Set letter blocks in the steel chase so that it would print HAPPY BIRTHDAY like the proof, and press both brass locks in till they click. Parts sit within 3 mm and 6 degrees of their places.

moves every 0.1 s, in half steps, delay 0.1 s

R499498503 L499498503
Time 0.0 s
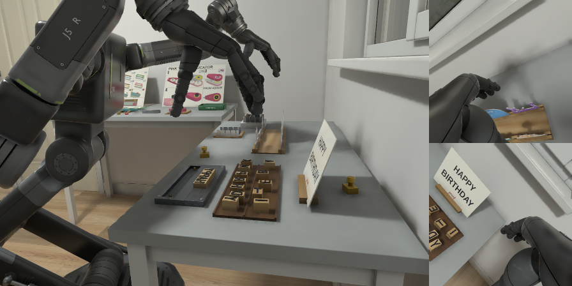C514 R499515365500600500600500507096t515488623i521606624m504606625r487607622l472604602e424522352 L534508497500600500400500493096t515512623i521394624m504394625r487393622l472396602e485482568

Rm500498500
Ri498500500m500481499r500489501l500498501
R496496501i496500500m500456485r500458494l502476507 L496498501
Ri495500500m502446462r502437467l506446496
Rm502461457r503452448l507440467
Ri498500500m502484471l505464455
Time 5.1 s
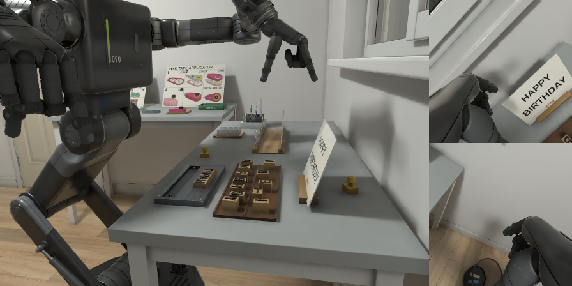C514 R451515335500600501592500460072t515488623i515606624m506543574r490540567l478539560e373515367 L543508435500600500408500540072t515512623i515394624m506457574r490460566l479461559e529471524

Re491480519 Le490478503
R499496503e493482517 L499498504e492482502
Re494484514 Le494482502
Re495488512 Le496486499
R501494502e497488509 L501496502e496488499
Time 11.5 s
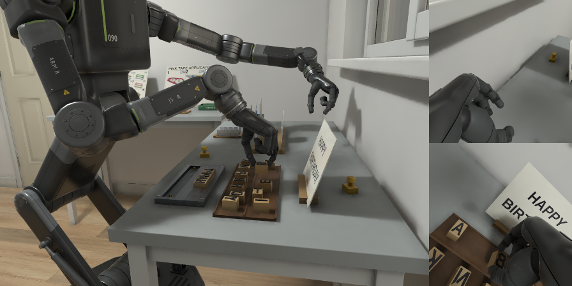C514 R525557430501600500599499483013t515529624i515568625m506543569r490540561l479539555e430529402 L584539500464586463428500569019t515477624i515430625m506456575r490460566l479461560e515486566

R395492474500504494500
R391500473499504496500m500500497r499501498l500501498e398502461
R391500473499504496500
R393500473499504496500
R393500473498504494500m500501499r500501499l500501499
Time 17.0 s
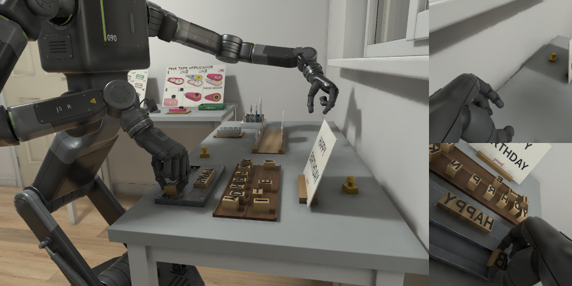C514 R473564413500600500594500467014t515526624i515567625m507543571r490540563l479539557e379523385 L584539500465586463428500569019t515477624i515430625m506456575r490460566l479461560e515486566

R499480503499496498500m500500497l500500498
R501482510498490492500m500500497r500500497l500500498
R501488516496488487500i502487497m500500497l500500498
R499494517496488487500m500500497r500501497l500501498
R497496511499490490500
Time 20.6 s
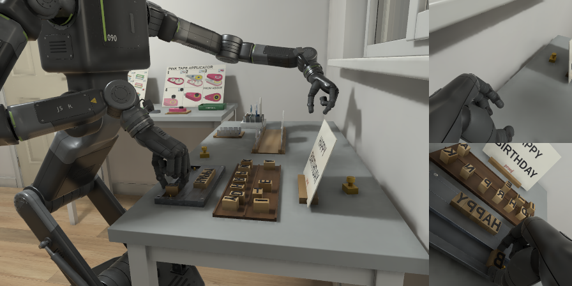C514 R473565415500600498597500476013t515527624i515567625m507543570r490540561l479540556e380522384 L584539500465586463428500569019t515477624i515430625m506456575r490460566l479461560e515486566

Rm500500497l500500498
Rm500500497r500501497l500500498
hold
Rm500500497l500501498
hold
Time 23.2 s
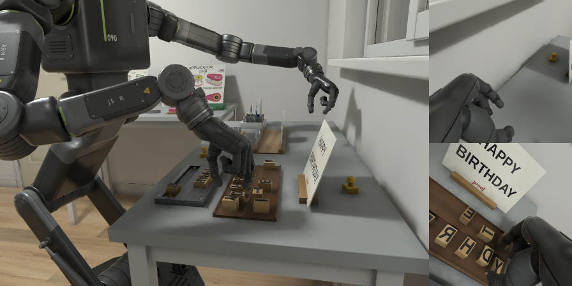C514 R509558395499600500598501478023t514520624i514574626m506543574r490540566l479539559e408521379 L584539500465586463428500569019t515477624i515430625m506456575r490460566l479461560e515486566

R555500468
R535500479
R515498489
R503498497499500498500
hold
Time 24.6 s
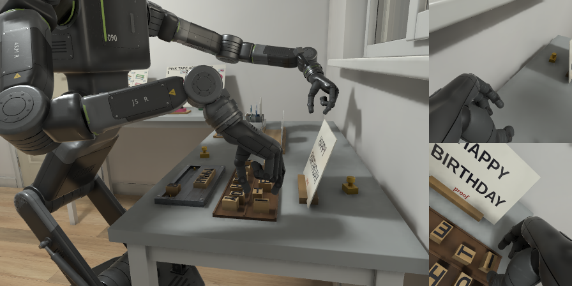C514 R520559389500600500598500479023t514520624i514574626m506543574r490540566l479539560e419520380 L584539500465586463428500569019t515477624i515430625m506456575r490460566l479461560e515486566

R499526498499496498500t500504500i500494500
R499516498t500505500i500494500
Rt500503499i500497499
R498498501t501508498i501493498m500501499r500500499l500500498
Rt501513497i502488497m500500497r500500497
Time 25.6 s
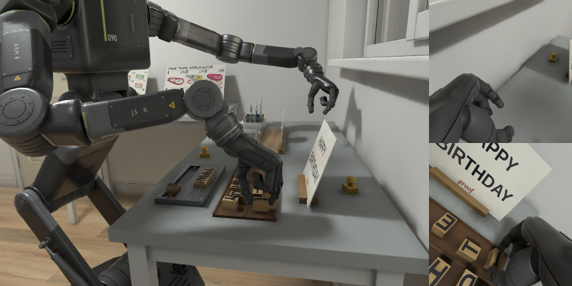C514 R520563389500600500598499481014t515526624i516566625m506544570r490540562l479540556e418520381 L584539500465586463428500569019t515477624i515430625m506456575r490460566l479461560e515486566

R439466540501502496500
R417482557499502496500m500500497r500501497l500500498
R410492562499502496500e427512502
R407500565498502494500m500500497r500501498l500501498e424510505
R407502565498504494500
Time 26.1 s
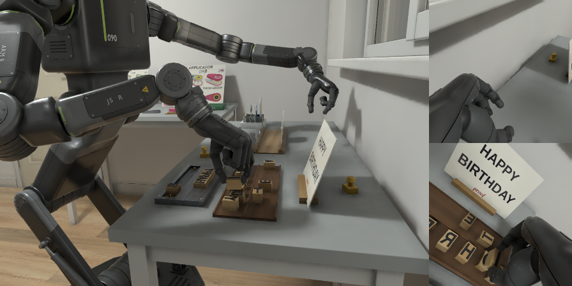C514 R505556400504600499598496480014t515526624i516566625m506544565r490541558l479540553e405522380 L584539500465586463428500569019t515477624i515430625m506456575r490460566l479461560e515486566

R407500565501504496500
R409500564501502496500m500502499r500501499l500501499
R412504559499502496500
R422510552499502496500
R448522533
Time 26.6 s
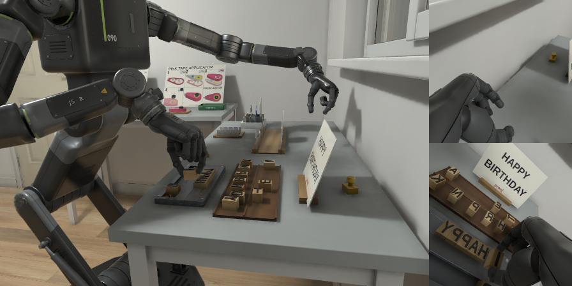C514 R481556416509600498597491477015t515526624i516566625m506545563r490542556l478542551e385524385 L584539500465586463428500569019t515477624i515430625m506456575r490460566l479461560e515486566

R474530512499500498500
R493522498
hold
hold
hold
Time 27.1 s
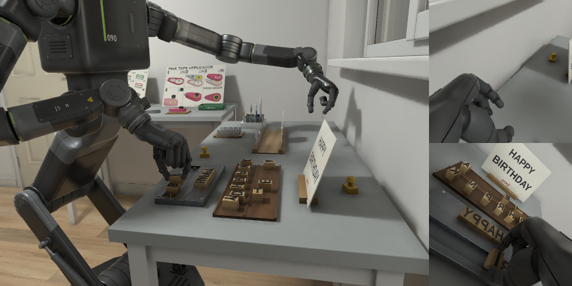C514 R474561420511599497597489477015t515526624i516566625m506545562r490542556l478542551e377524388 L584539500465586463428500569019t515477624i515430625m506456575r490460566l479461560e515486566

hold
hold
R500500500
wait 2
R500498500
hold
R499500498
R499504496
R498508492501500502500
R496506493501500504500
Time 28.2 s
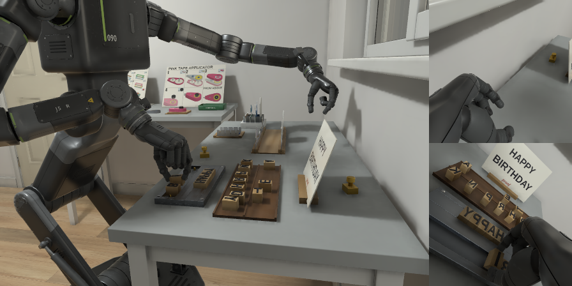C514 R475562420511599498597489477015t515526624i516566625m506545562r490542556l478542551e377524388 L584539500465586463428500569019t515477624i515430625m506456575r490460566l479461560e515486566

R496504495502500506500
R501504496504500511500
R505508494505500517500t501511498i501490498r500501500
R505508494504500513500t500503499i500496499
R503506497t500499500i501500500r500499500
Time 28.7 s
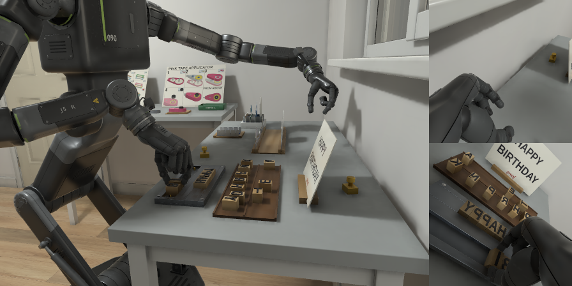C514 R475564419501600500597499477015t515527624i515567625m506545562r490543556l478542551e380524387 L584539500465586463428500569019t515477624i515430625m506456575r490460566l479461560e515486566

Rt500498500i500501500r500499500
Rt500498500i500502500
hold
hold
R499476498t500498500i500502500m500499504r500500503l501498502
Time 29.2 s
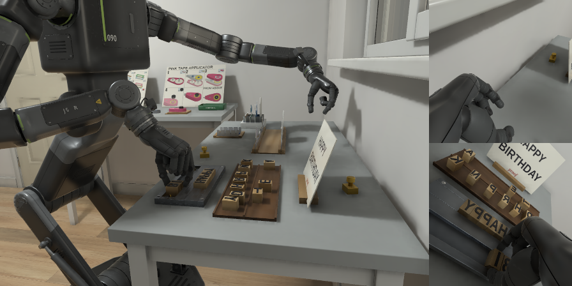C514 R475565419500600501597500477019t515524624i515569625m506545562r490542556l478542551e381525387 L584539500465586463428500569019t515477624i515430625m506456575r490460566l479461560e515486566

R506458498498500501500t500498500i500503500m500498507r500499504l501497503e522496489
R537458499t500497500i500503500m500498507r500497504l501499505
R573472498m500500506r500499506l500500504
R598486499m500500505l500499503
R609496499l500499502
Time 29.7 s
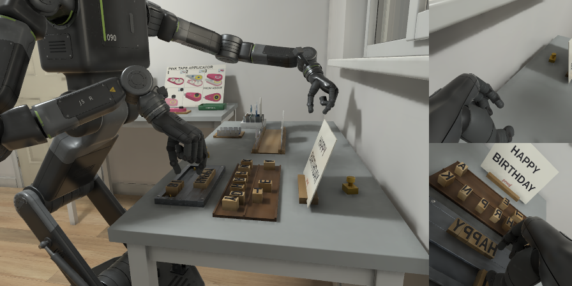C514 R485557419500600500597500477023t515521624i515573625m506544572r490540563l479539557e391526386 L584539500465586463428500569019t515477624i515430625m506456575r490460566l479461560e515485566

R607502500500498500500r500500502l500500502
R598502499
R575502498
R549500497l501500501
R525500499
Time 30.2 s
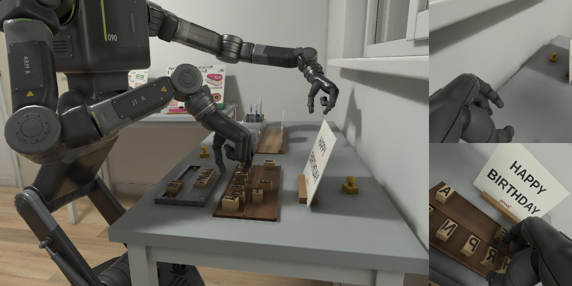C514 R510558419499600500597501478023t515520624i515573625m506543574r490540566l478539559e415529392 L584539500465586463428500569019t515477624i515430625m506456575r490460566l479461560e515485566

hold
hold
hold
hold
hold
R495498497
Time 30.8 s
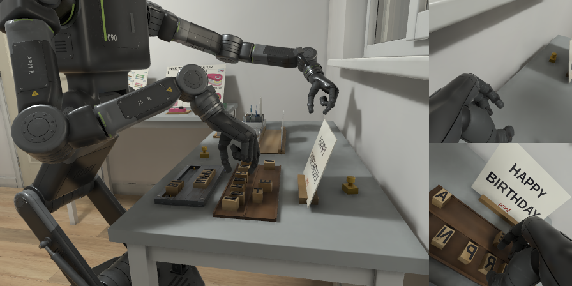C514 R512558419500600500597500478023t515520624i515573625m506543574r491540566l479539560e418529393 L584539500465586463428500569019t515477624i515430625m506456575r490460566l479461560e515485566

hold
hold
hold
R497512499
R497526499t500503500i499498500
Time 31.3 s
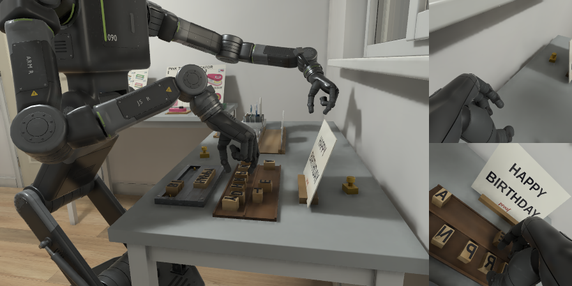C514 R512558418500600500597500478023t515520624i515573625m506543574r491540566l479539560e418529393 L584539500465586463428500569019t515477624i515430625m506456575r490460566l479461560e515485566

R496530501502498499500t500505500i499495500
R496526499t500505500i500495500
R496516499t500504500i500495500
R497506499499500498500t500504500i500496500
Rt501504499i501495499
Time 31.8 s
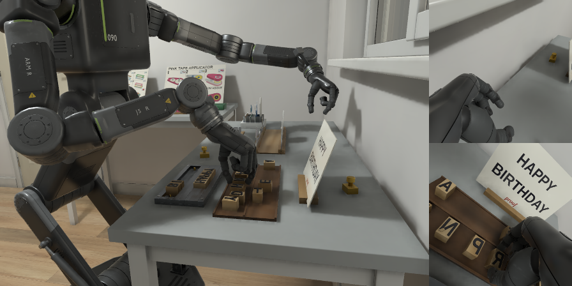C514 R512565419500600501598500478016t515525624i515568626m507543574r491540566l479539560e415530394 L584539500465586463428500569019t515477624i515430625m506456575r490460566l479461560e515485566

R497498499t501509497i502490497m500500497r500500497l500500498
Rt501513496i502486496
R497494499m500500497r500500497l501500497
R497480499t501514497m500500497r500500497e507494489
R494464500m500500497l501500497
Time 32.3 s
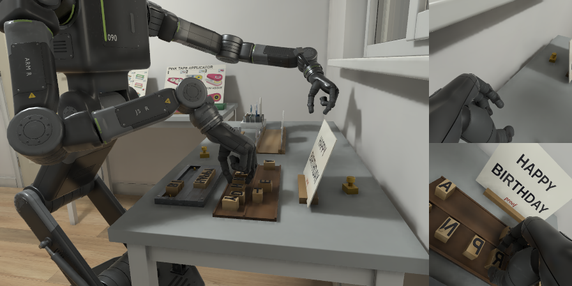C514 R512564419500600500598500478014t515526624i515566625m507543570r491540563l479539557e415530394 L584539500465586463428500569019t515477624i515430625m506456575r490460566l479461560e515485566

R472456505499500498500m500500497r500500497
R447460510499500496500
R421476516498502494500m500500497r499500497l500500498
R408492520500502492500
R400500523500502492500m500500497r500501498l500501498
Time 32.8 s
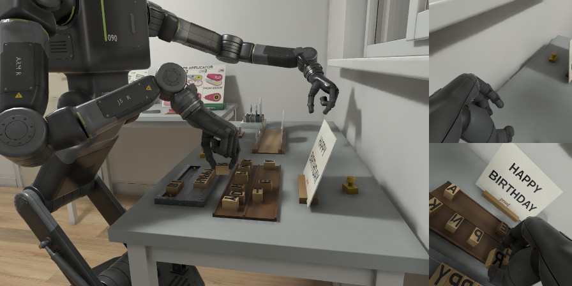C514 R500556421504600499597496477014t515527624i515566625m507544566r490540559l479539553e409529391 L584539500465586463428500569019t515477624i515430625m506456575r490460566l479461560e515486566

R402500520498500492500
R409506518498500494500
R423514514498502494500m500501499r499501499l500501499e420482493
R449522505e444484495
R477526499
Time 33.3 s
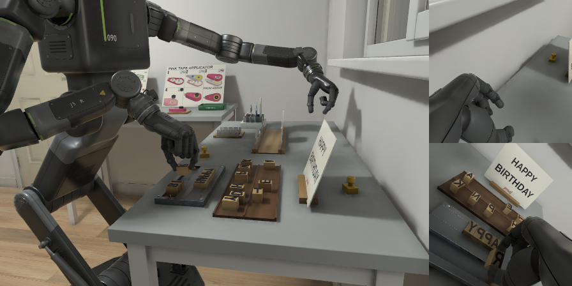C514 R477558426511599498597489477014t515527624i515566625m507544563r490541557l479541551e385528390 L584539500465586463428500569019t515477624i515430625m506456575r490460566l479461560e515486566

R495520497r500502499l500501499
R499508498
hold
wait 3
R501498497
hold
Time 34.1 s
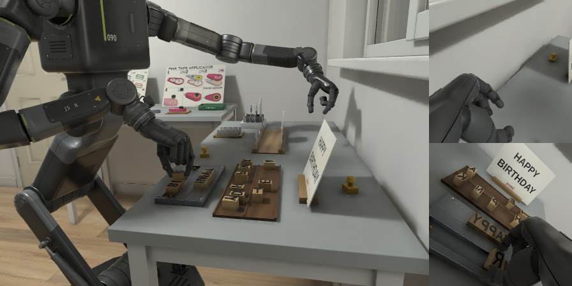C514 R476561426510599498597489476014t515527624i515566625m507544563r490543556l478542550e381527390 L584539500465586463428500569019t515477624i515430625m506456575r490460566l479461560e515486566

hold
hold
R497506497
R496512495
R496510495499500503500
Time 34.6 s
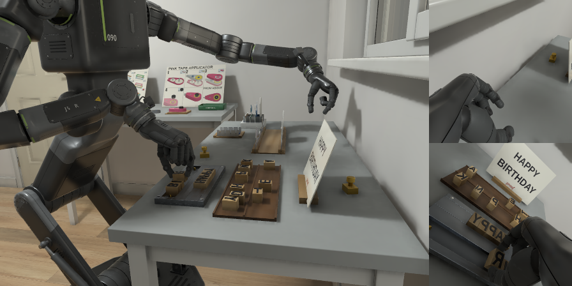C514 R476562425510599498597490476014t515527624i515566625m507544563r490543556l478542550e381527390 L584539500465586463428500569019t515477624i515430625m506456575r490460566l479461560e515485566

R497504497499500504500
R501502497504498511500
R505506494505500517500t500510498i501490498
R505508494502500514500t500503499i500496499
R501506496t500499500i500501500
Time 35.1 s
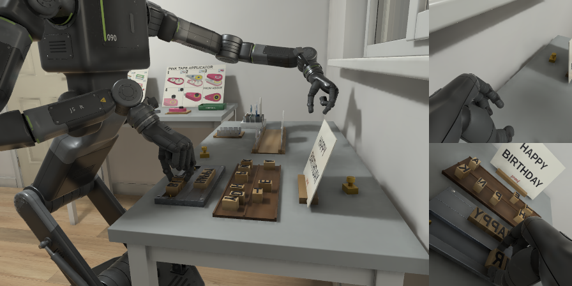C514 R476564424501600499597499477014t515527624i515567625m507544563r490543556l478542550e383527389 L584539500465586463428500569019t515477624i515430625m506456575r490460566l479461560e515485566

R499502498t500499500
Rt500498500i500502500
hold
hold
R500476500502500499500t500498500i500502500m500499503r500499502l500499502
R505456496t500501500i501500500m499499511r500498510l501497509
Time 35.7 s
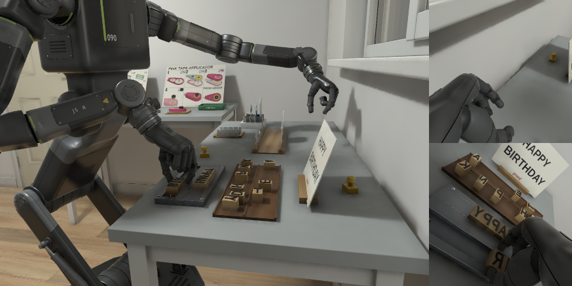C514 R476565424500600499597500477019t515524624i515569625m507544563r490543556l478542550e385527389 L584539500465586463428500569019t515477624i515430625m506456575r490460566l479461560e515485566

R534456481t501505499i501495499r500498509
R565472465500498500500t500502500i500498500r500499507
R589486455t500503500i500497500r500500502
R598496451500496500500t501507499i501493499m500500498r500500498l500501498
R602500449t500501500i500499500m500500501r499500500l500501500e580490488
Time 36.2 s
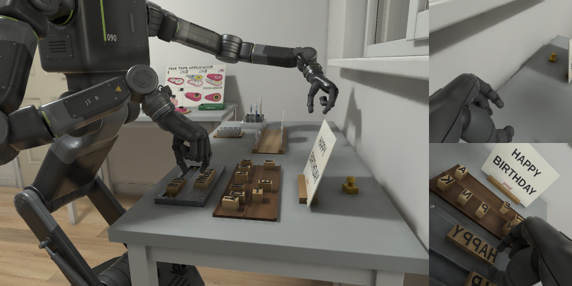C514 R488557418500600500597500478015t515526624i515568625m506543574r490540566l479539559e396527387 L584539500465586463428500569019t515477624i515430625m506456575r490460566l479461560e515485566

R597502449502498499500t499497501i499503501r500500501l500500501
R596502451502498499500t499495501
R587502456499496498500
R568500464t500499500
R547500475
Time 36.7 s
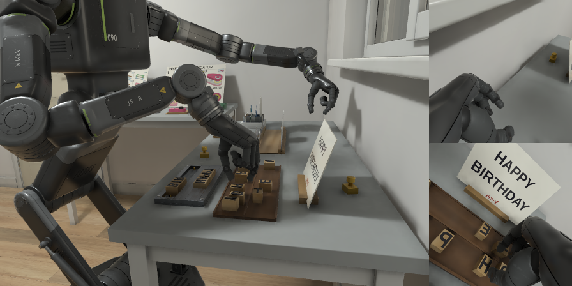C514 R514558406499600500598501481016t515525624i515568626m506543574r490540566l479539560e416524385 L584539500465586463428500569019t515477624i515430625m506456575r490460566l479461560e515485566

R521498487
hold
R497498499
hold
hold
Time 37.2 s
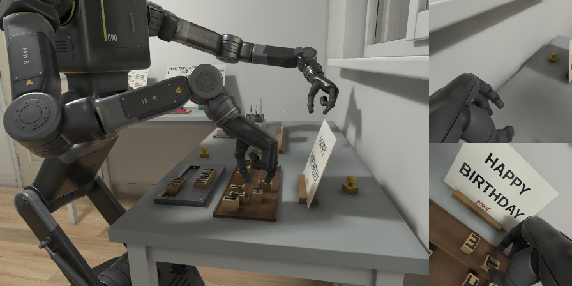C514 R520558402500600500598500481016t515525624i515568626m506543574r490540566l479539560e421523386 L584539500465586463428500569019t515477624i515430625m506456575r490460566l479461560e515485566

hold
hold
R496500501
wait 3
R497510499
R497524499t500503500i500495499
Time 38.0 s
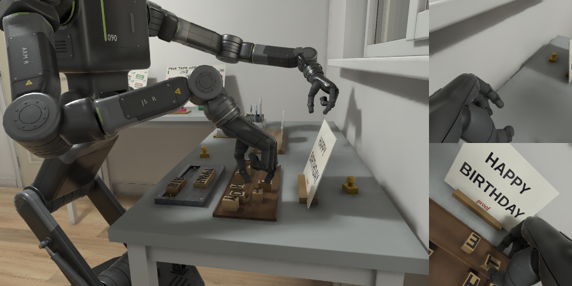C514 R520558402500600500598500481016t515525624i515568626m506543574r490540566l479539560e421523386 L584539500465586463428500569019t515477624i515430625m506456575r490460566l479461560e515485566

R496530499t500505500i500493499
R497526499t500505500
R497514499t500504500i500496500
Rt500500499i500501500
Rt501505498i501495498m500500499r500500499l500500499
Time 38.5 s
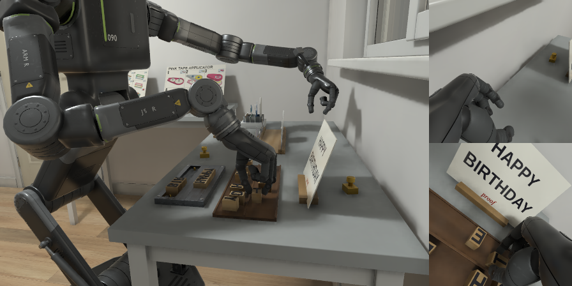C514 R520564402500600500598500481008t515530625i515563625m506543574r490540566l479539560e420524387 L584539500465586463428500569019t515477624i515430625m506456575r490460566l479461560e515485566

Rt501510497i502490497m500500497r500500497l500500497
Rt501513497i502487496l501500497
R497494499m500500497r500500497l501501497
R497476499m500500497r500500497l501501497
R501458502502506499500t501513496m500500497r500500497
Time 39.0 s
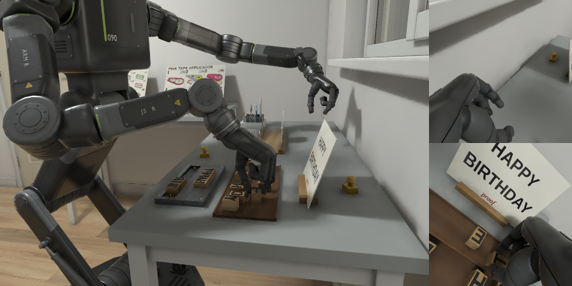C514 R520564402500600500598500481006t515531624i516561625m506543571r490540562l479540556e420524387 L584539500465586463428500569019t515477624i515430625m506456575r490460566l479461560e515485566

R508456518502528499500m500500497r500500497l500500498
R515466535500550500500m500500497r500500497l500500498
R519480548500564500500
R521490552500570500500m500500497r500501498l500501498e564518585
R521496552499574503500e568510590
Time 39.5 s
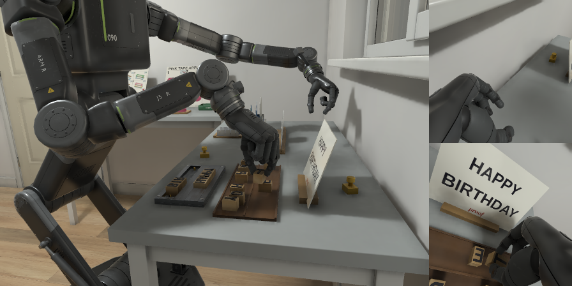C514 R523556410500600501585500447006t515531624i516561625m506544566r491540558l479540553e427527396 L584539500465586463428500569019t515477624i515430625m506456575r490460566l479461560e515485566

R519498548499572503500e569500594
R520500550498570501500m500501498r499501499l500501499e569490592
R517504549498566501500e568476569
R513516536498550501500e554472538
R508530520500532500500r500502499e534478516
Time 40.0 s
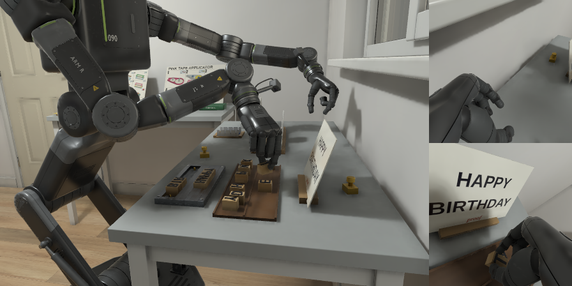C514 R529557423500600501538500408007t515531624i516561625m506545563r490542556l478542551e444526418 L584539500465586463428500569019t515477624i515430625m506456575r490460566l479461560e515486566

R500536508500516500500e515488500
R499532503t501509497i501491497r500501500e507492489
R497518499t500503499i500497499r500499500
Rt500499500i500501500
R498498501t500499500i500501500r500499500
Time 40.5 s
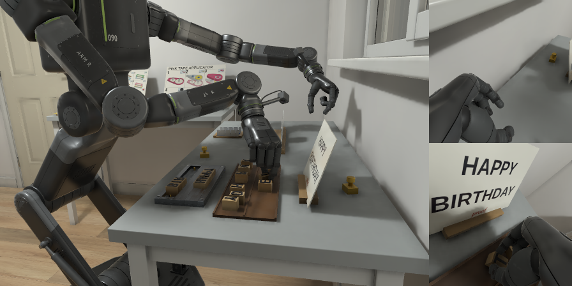C514 R530564424500600500528500404008t515531624i515562625m506545563r490542556l478542551e449523418 L584539500465586463428500569019t515477624i515430625m506456575r490460566l479461560e515485566

Rt500498500i500501500
Rt500499500i500501500
hold
Rm500500501r500500501l500500501
R497498499t500499500i500501500m500500504r500499504l500498504
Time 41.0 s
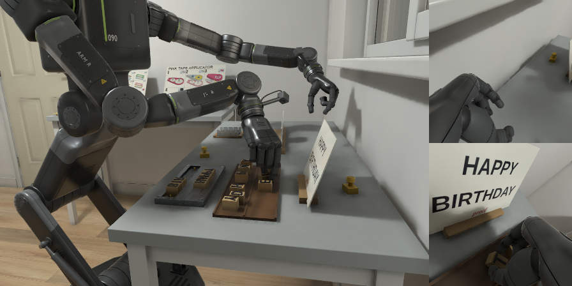C514 R530564425500600500528500404011t515529624i516564625m506545563r490542556l478542551e449523418 L584539500465586463428500569019t515477624i515430625m506456575r490460566l479461560e515485566

Ri500502500m500499504r500499503l501497504
Rm500499507r500499506l500499504
R497494499t500498500i499502500m500500505l500500503
R497476499m500501504r500500504l500500503e508490487
R499458498500496500500m500500502e513482473
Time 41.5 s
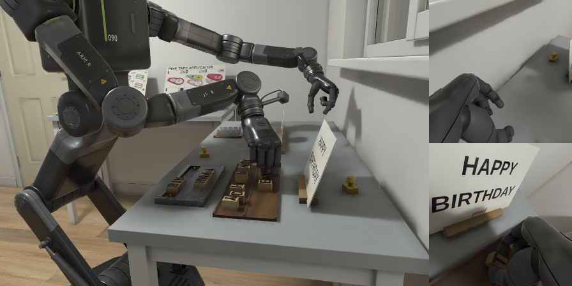C514 R529564425500600500528500404014t515527624i515567625m506544571r490540563l478540557e449523418 L584539500465586463428500569019t515477624i515430625m506456575r490460566l479461560e515485566

R497460499500476500500m500500502r500500502l501500502e500488460
R497472499500452500500t500496500i500503500m500500502e482498449
R496488499502438499500t500494500i500506500m500500502e471502440
R496494499502432499500i500505500
R496498499500430500500
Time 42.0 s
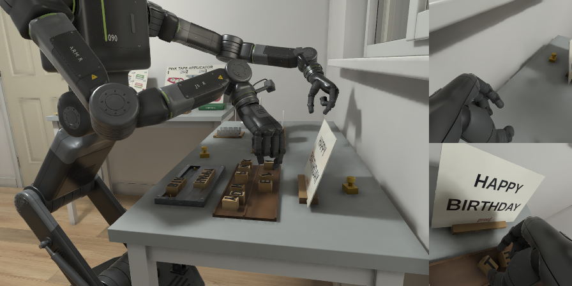C514 R529557424500600500560500420021t515522624i515572625m506543574r490540566l479539559e447521407 L584539500465586463428500569019t515477624i515430625m506456575r490460566l479461560e515486566

R496498499500430500500
R496500499502430499500
R497500499502430499500
R497500497502432499500e480474441
R497500497502432499500
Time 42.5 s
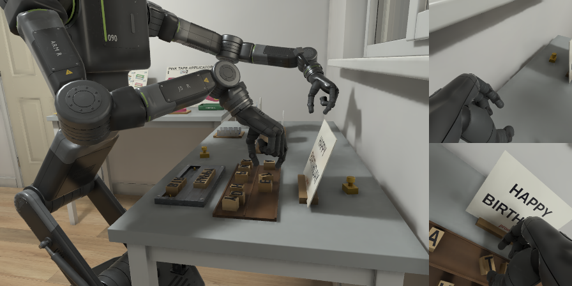C514 R529557425499600500596501471023t515521624i515573625m506543574r490540566l479539559e439519392 L584539500465586463428500569019t515477624i515430625m506456575r490460566l479461560e515486566

R497500497501434497500
R497498499501438497500
R497498499502452499500
R499498498502466499500
R497500499502482499500
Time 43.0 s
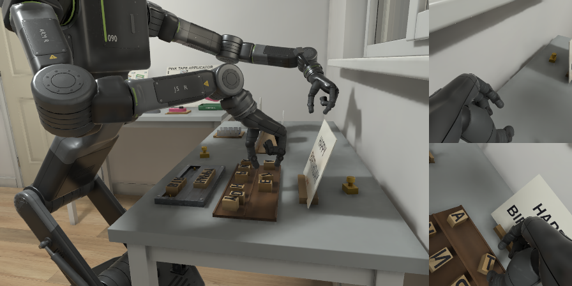C514 R529557424500600500597500523023t515521624i515573625m506543574r490540566l479539559e436512380 L584539500465586463428500569019t515477624i515430625m506456575r490460566l479461560e515486567

R497498499
hold
R497498499500500500500
R497498499
R497500499
R497512499500498500500
R496526499t500502500i500498500
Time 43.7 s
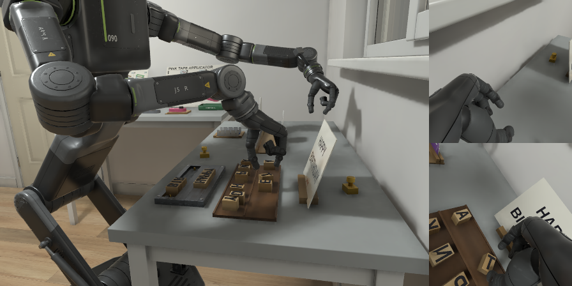C514 R529558424500600501596500528023t515521624i515573625m506543574r490540566l479539559e436510379 L584539500465586463428500569019t515477624i515430625m506456575r490460566l479461560e515486567

R496532501498498501500t500504500i500496500
R498528501498498501500i500496500
R498516501t500503500i500496500
Rt500503501i500495500
R497498499
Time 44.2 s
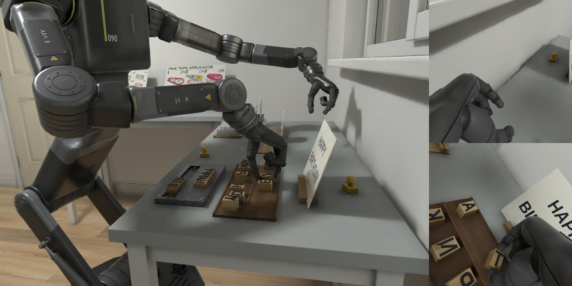C514 R528565424499600500595501530017t515524624i515569625m506543574r490540566l479539559e436512381 L584539500465586463428500569019t515477624i515430625m506456575r490460566l479461560e515486567

Rt500499500i500499500
Rt501505499i501495499m500500499
R497496499t501511497i501490497m500500497r500500497l500500498
R497480499t502514496i502487496
R492460500m500500497r500500497l501500497
R468454504501508497500t501514497i502486497m500500497r500500497
